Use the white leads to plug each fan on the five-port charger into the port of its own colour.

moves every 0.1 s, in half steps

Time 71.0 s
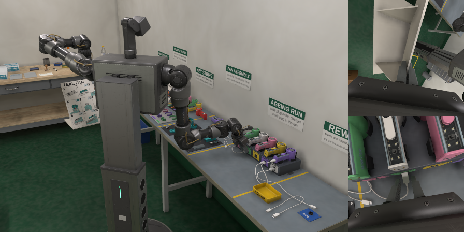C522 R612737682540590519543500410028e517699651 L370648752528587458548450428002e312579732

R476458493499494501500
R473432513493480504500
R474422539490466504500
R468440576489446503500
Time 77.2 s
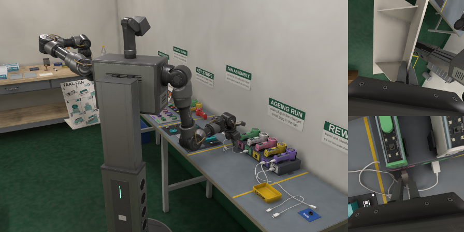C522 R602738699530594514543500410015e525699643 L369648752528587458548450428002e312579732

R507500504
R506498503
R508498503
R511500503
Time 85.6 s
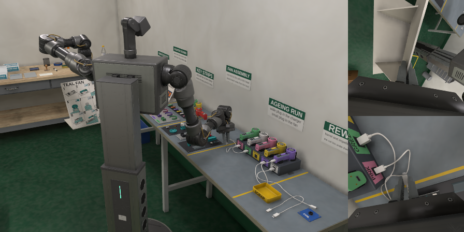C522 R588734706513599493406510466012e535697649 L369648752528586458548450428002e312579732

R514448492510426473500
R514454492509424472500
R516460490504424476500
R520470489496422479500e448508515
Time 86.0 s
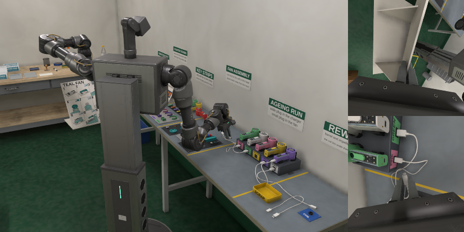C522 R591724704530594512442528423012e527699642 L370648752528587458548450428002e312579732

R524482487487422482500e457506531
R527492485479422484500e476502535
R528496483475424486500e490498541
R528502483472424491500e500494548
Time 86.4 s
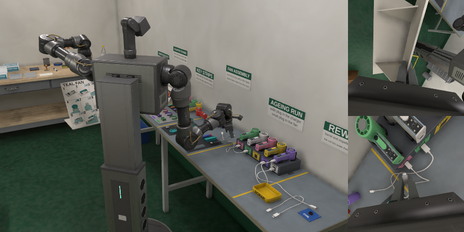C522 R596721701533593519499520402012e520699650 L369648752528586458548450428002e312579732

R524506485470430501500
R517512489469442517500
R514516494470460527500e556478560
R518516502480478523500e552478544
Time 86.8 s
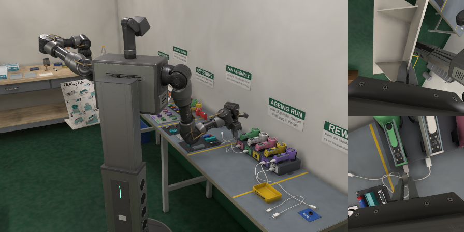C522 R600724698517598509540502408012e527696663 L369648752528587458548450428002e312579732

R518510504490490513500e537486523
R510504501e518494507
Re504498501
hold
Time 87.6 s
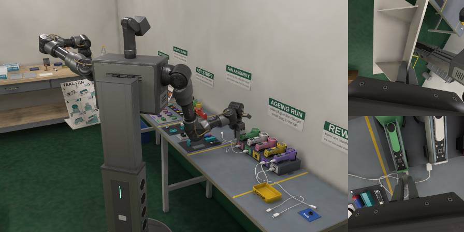C522 R603725699511599506544500410012e532694666 L370648752528586458548450428002e312579732

hold
hold
hold
hold
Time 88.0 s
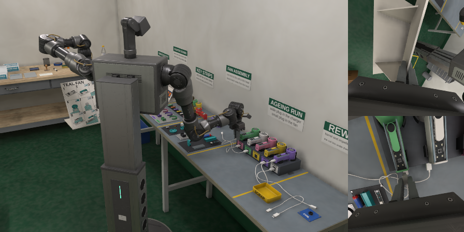C522 R603725699511599506544500410012e532694666 L369648752528586458548450428002e312579732

hold
hold
hold
hold
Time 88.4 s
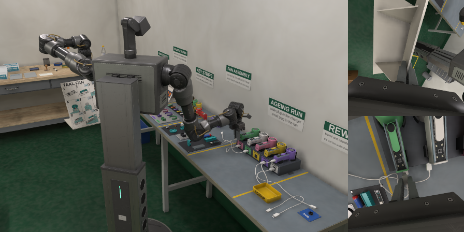C522 R603725699511599506544500410012e532694666 L370648752528587458548450428002e312579732

hold
R504500501
R507500501
R508500503
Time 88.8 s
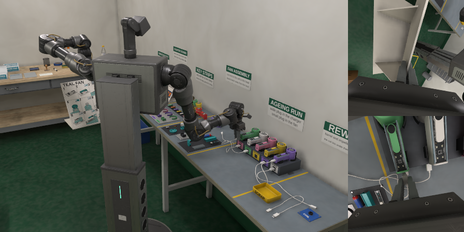C522 R603725699511599506544500410012e532694666 L369648752528587458548450428002e312579732

R507500501
R506498503
R506498503
R510502504
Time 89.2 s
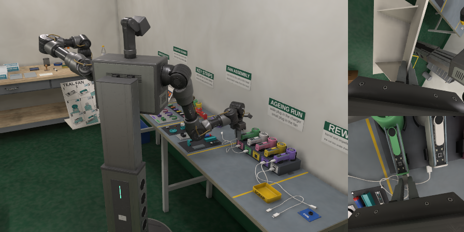C522 R604725700511599506544500410012e534693666 L369648752528587458548450428002e312579732

R513500504
R514500506
R517500509
R521500510
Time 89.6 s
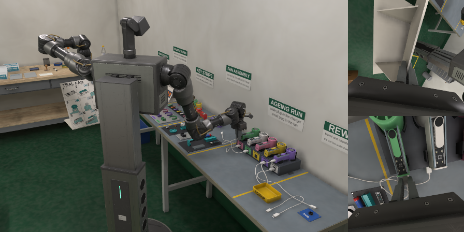C522 R605725700509599505544500410012e536693666 L369648752528586458548450428002e312579732

R523500511
R521502510501500496500
R518502507
hold
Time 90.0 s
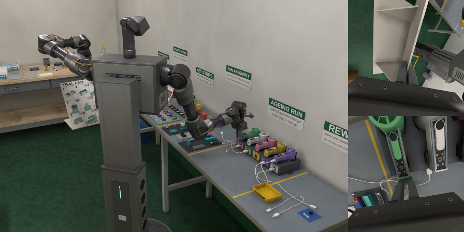C522 R606725701509600504544500410012e537692667 L369648752528586458548450428002e312579732

hold
R510502504
R501502501
R497500497
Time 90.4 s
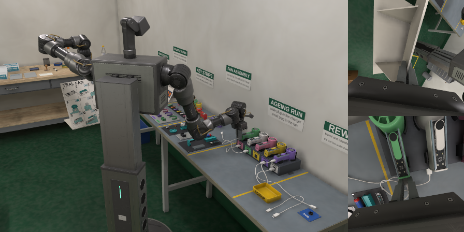C522 R606725701510599505544500410012e536693666 L369648752528586458548450428002e312579732

R493500496
R490500496
hold
hold
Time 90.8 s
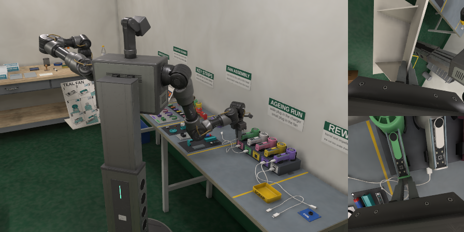C522 R605725700511599505544500410012e534693666 L370648752528587458548450428002e312579732

hold
R499498499500500500500
hold
hold
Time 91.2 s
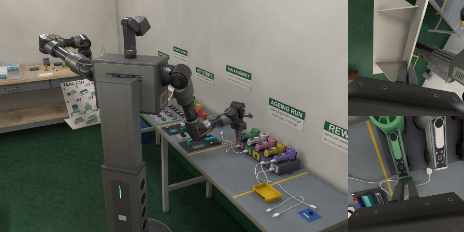C522 R605725700512599506544500410012e534693666 L370648752528587458548450428002e312579732

R499500499
R500500500500500500500
hold
hold
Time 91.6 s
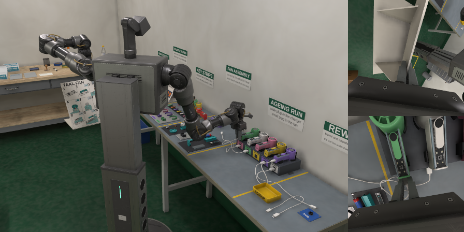C522 R605725700512599506544500410012e534693665 L369648752528587458548450428002e312579732

hold
R500498500500500500513
hold
hold
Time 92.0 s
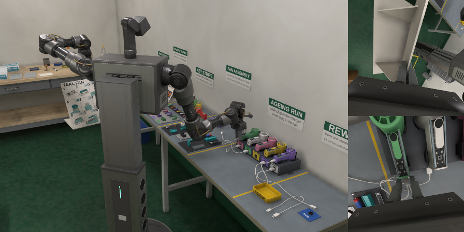C522 R605725700512599505544500410025e534693666 L370648752528587458548450428002e312579732

hold
hold
R496492496501500496500
R492476491504502490500
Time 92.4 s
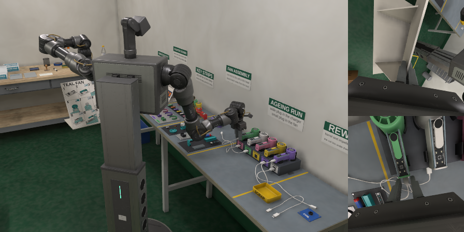C522 R605724700513599506544500410025e534694665 L370648752528587458548450428002e312579732

R492472469506514489500
R496478436504534490500
R503490407501552496500
R509496384500564500500
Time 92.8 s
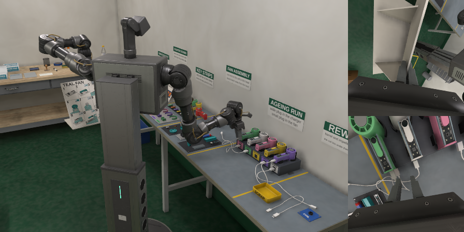C522 R604719688521598505522500402025e529696659 L369648752528586458548450428002e312579732

R512500370500572500500
R511500371500572500500e499508442
R509500370499574499500e503504443
R508498371499574499500e505502439
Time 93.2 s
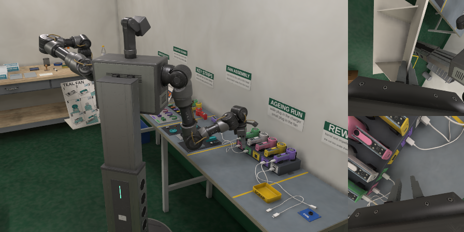C522 R607719660520598494468500405025e528698646 L370647752528587458548450428002e312579732

R509498370499572496500e505502431
R509500370497572491500e502500428
R511500369497572489500e500496424
R509500373499570487500e500492426
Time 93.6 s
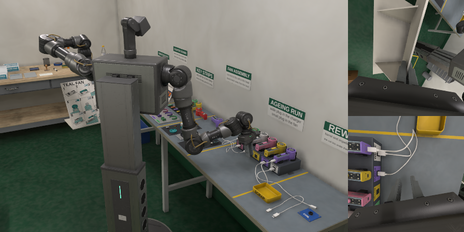C522 R609719632519597482424503436025e529698632 L370648752528586458548450428002e312579732

R509498370497572486500
R509498373496570484500
R509498370497570483500
R509500373497568480500
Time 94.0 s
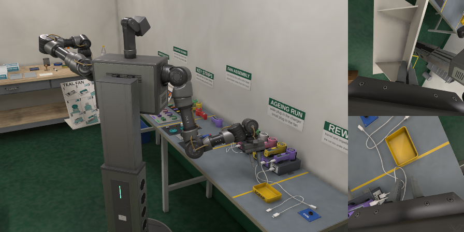C522 R611719604517594471402513484025e529695615 L369648752528586458548450428002e312579732

R509500373497568477500
R509498373497568475500
R508498371496568473500
R508500371494568475500
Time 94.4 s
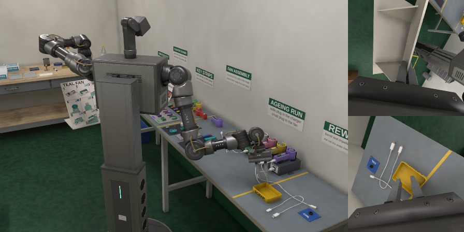C522 R613719576516591461411530533025e529690601 L369648752528586458548450428002e312579732

R509516378500566489500
R508540397513564510500
R506554426522554526500
R505558456527540536500
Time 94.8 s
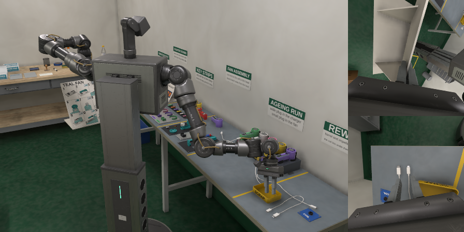C522 R614725553494593464435523572025e544682596 L369648752528586458548450428002e312579732

R502548479527526533500
R500532492520516523500
R500518497511508514500
hold
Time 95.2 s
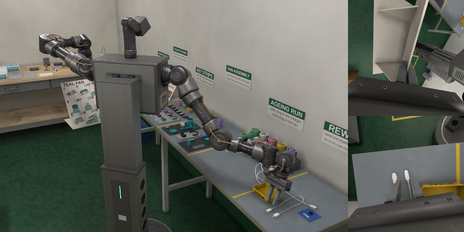C522 R614733550472594481444501583025e561672595 L370647752528587458548450428002e312579732

R500502500501500501500
R499502501
hold
R500510500
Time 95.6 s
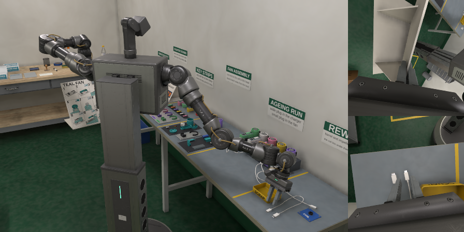C522 R614733550472594481444500583025e561672595 L370648752528587458548450428002e312579732

R497526500
R496536499
R497536500
R500532500
